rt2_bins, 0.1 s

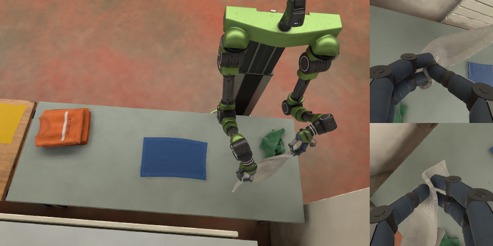R 665 -87 1192, 31 0 -95, -58 -79 -19, 0, tips 0 -10 146, 12 7 148, -12 5 148. L 506 177 1238, 58 -29 -76, -3 -94 33, 0, tips 0 4 140, 12 -6 144, -12 -6 144. Base. Camera 986 -404 2599, -40 -2 -91, -9 100 2

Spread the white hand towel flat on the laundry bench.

0 117 122 127 128 126 128 255 128 128 128 128 128 128 128 128 128 127 135 122 128 134 138 255 128 128 128 128 128 128 128 128 128 128 128 128
